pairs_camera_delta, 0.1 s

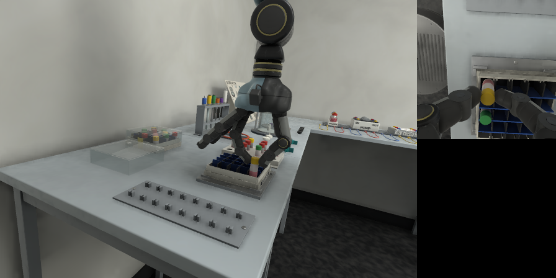R 110 41 527, -7 97 23, -89 -17 42, 15, tips 0 -18 175, 30 126 155, 0 20 176, -30 127 155. Camera 235, 9 -97 -23

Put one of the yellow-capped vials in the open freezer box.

position x=-1 y=+13 z=+4 rotation rx=+0.0 ry=+0.0 rz=+0.1 grip=-15 thumb thumb_x=+0 thumb_y=+3 thumb_z=-1 middle middle_x=+0 middle_y=-5 middle_z=-2
